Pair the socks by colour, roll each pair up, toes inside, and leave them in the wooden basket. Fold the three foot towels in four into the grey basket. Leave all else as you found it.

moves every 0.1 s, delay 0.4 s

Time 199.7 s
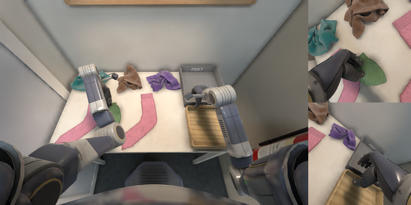C558 R553641339500600500498500600050t515514625i521579626m504579625r487580622l473582610e579626248 L432659344511583446517444419020t515471625i521435625m504436625r488435622l472433609e457619282 E500558

L503500484515501503500
L503500484516501503500
L503500485516501502500
L503501485515501502500
L503501484515501503500
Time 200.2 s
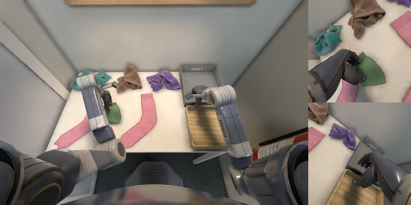C558 R553641339500600500498500600050t515514625i521579626m504579625r487580622l473582610e579626248 L433659339508593464518463409044t515483625i521423625m504423625r488423622l472421609e458627266 E500558

L503501484515501503500
L503501485515502502500
L503501486515502502500
L503501487513501502500
L502501489510501501500
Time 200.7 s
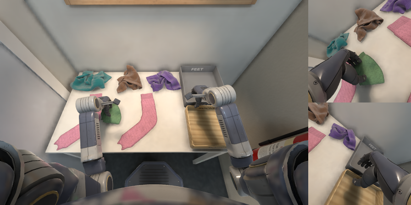C558 R553641339500600500498500600050t515514625i521579626m504579625r487580622l473582610e579626248 L434660333501600493517492402045t515483625i521423625m504423625r488423622l472421609e448632238 E500558

L501500492507501501500e486491481
L501500496
L500500499501500500500
hold
L500500499
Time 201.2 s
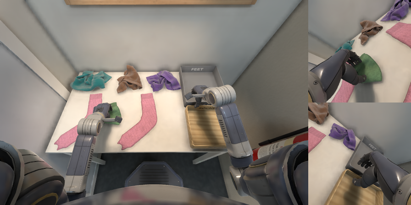C558 R554641339500600500498500600050t515514625i521579626m504579625r487580622l473582610e580626249 L436660327498598518514518403045t515483625i521423625m504423625r488423622l472421609e435625215 E500558

hold
hold
hold
hold
hold
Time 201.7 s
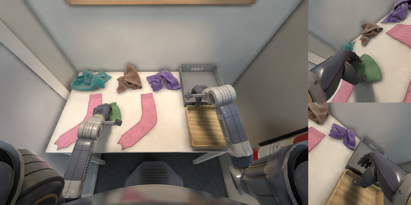C558 R553641339500600500498500600050t515514625i521579626m504579625r487580622l473582610e580626249 L436660326497598521514521403045t515483625i521423625m504423625r488423622l472421609e433624212 E500558

L499499503498499500500
L497499506495498499500
L496500510492497498500
L495500513490497498500
L495500515489497497500
L494500516488496497500
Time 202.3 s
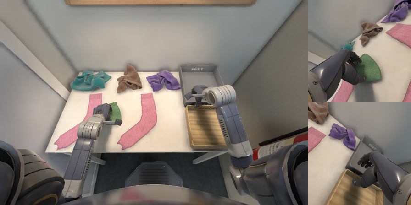C558 R553641339500600500498500600050t515514625i521579626m504579625r487580622l473582610e580626249 L436660327497598519514520403045t515483625i521423625m504423625r488423622l472421609e433625214 E500558

L493500516487496498500
L494500516487496498500
L494500516488496497500
L494500516488496497500
L494500515488496498500
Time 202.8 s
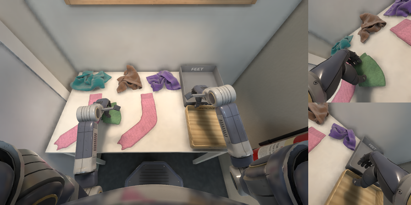C558 R553641339500600500498500600050t515514625i521579626m504579625r487580622l473582610e580626249 L433660333502600500521500402045t515483625i521423625m504423625r488423622l472421609e445631233 E500558

L494499513489497498500
L495499510492498498500
L497500508495498499500
L498500504497499500500
hold
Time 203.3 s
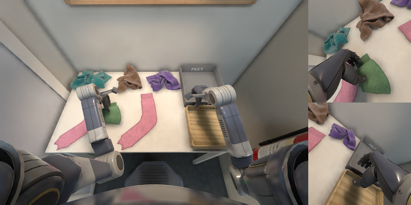C558 R553641339500600500498500600050t515514625i521579626m504579625r487580622l473582610e580626248 L430661341508597476527475407045t515483625i521423625m504423625r488423622l472421609e458629260 E500558

hold
hold
L500499498500500503500
L500499497499500506500
L500499496498501510500
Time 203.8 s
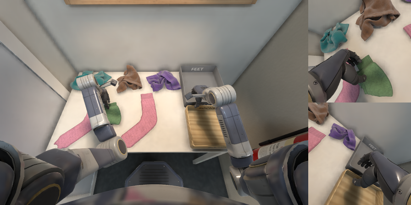C558 R553641339500600500498500600050t515514625i521579626m504579625r487580622l473582610e580626248 L429661345511594467529466411045t515483625i521423625m504423625r488423622l472421609e459625270 E500558

L500498496497501512500
L499498495496501514500
L499499494496501515500
L500499494496501516500
L499499494496502516500
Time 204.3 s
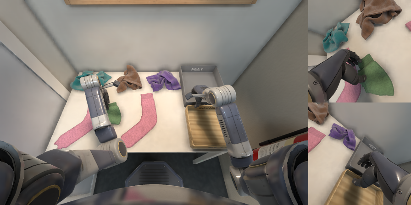C558 R553641339500600500498500600050t515514625i521579626m504579625r487580622l473582610e580626248 L429661344502594466532467411045t515483625i521423625m504423625r488423622l472421609e460626268 E500558

L499499495496502515500
L499500495497501515500
L499500494497501516500
L499499494496501516500
L499499495496501514500
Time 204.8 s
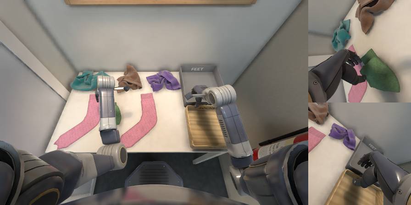C558 R553641339500600500498500600050t515514625i521579626m504579625r487580622l473582610e579626248 L427660341475588459539470413045t515483625i521423625m504423625r488423622l472421609e460627265 E500558

L499500496497502513500
L499500496497501511500
L500500496498501507500
L500499498499501504500
L499500499500500501500
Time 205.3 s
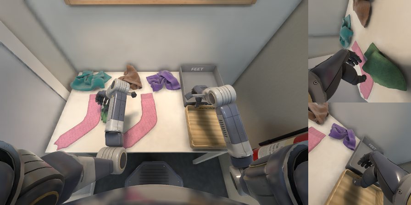C558 R553641339500600500498500600050t515514625i521579626m504579625r487580622l473582610e579626248 L426659339450574454545476414045t515483625i521423625m504423625r488423622l472421609e460628263 E500558

hold
hold
L501499500501500497500t500498500i500502500m500503500r500503500l500502500
L502498500503500494500t500494499m500501500
L502498501504499491500t500498500m500502500
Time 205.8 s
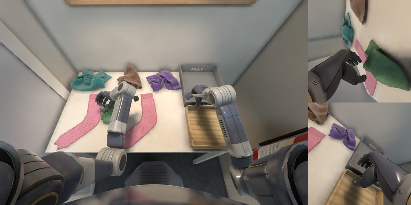C558 R553641339500600500498500600050t515514625i521579626m504579625r487580622l473582610e579626248 L425659338441565453546479414045t515483625i521423625m504423625r488423622l472421609e460628262 E500558

L503499502505499489500e504499500
L503499503506499487500
L503499503506499486500
L502499502506499485500
L502499502507500485500
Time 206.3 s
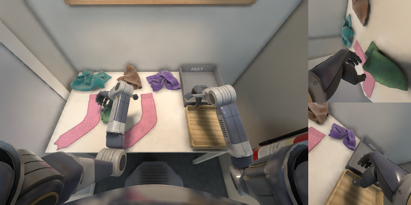C558 R553641339500600500498500600050t515514625i521579626m504579625r487580622l473582610e579626248 L426659338447572455545479413039t515479624i521425625m504425625r488425622l472423609e459628262 E500558

L501499501507499486500
L500499500507499486500
L500499501507499485500
L500500500506499485500
L499501499506499485500
